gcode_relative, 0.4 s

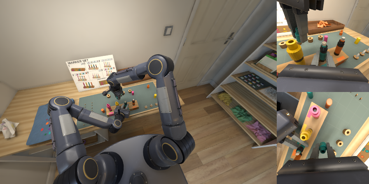R 507 24 126, 8 6 -100, 84 54 10, 23. L 444 -28 80, 81 -43 -38, -47 -88 0, 21. Base. Camera 46 -20 757, 59 -17 -79, -28 -96 0

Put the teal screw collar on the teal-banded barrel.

T1 G91 G1 X-21.8 Y-17.9 Z23.6 A-4.1 B-3.7 C43.1 S19.1
T2 G91 G1 X0.0 Y-0.3 Z0.0 A0.0 B0.0 C0.0 S16.5
